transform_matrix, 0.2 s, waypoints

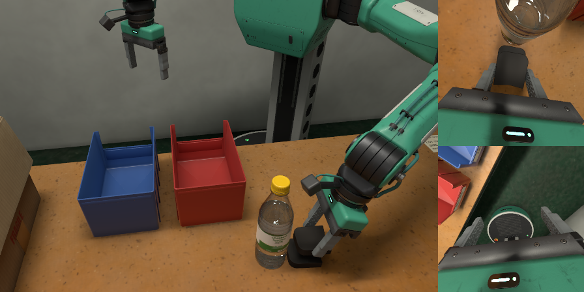R 615 -116 218, 0 0 -100, 0 -100 0, 110. L 736 444 59, 19 -24 -95, -76 -65 1, 56. Camera 1179 539 607, -63 -47 -61, -59 81 -1
right matrix: 1.000 0.000 -0.002 0.615 0.000 -1.000 -0.002 -0.116 -0.002 0.002 -1.000 0.218; gripper: 0.110
left matrix: 0.619 -0.761 0.194 0.736 -0.722 -0.649 -0.241 0.444 0.309 0.010 -0.951 0.059; gripper: 0.056

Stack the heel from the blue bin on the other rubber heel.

right matrix: 1.000 0.000 -0.001 0.615 0.000 -1.000 -0.001 -0.116 -0.001 0.001 -1.000 0.218
left matrix: 0.620 -0.760 0.195 0.737 -0.721 -0.650 -0.242 0.443 0.311 0.009 -0.950 0.059; gripper: 0.033
